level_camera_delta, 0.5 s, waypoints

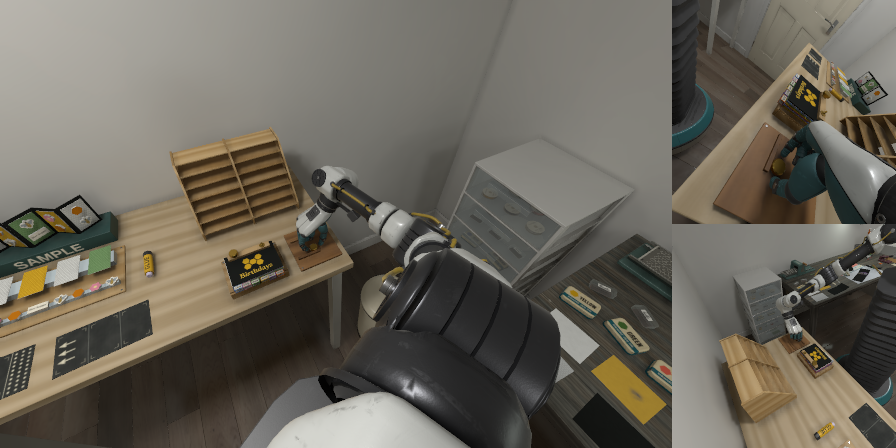R -70 683 527, 0 100 0, -89 0 -46, 19, tips 15 23 125, 15 71 125, 6 43 74, -10 40 67, -22 39 60. Base. Head -55 48. Camera 710, 0 74 67, 100 0 0

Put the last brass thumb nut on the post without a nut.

R500506500500500501495t500506500i500496500m500500500r500500500l501500499 B500500500
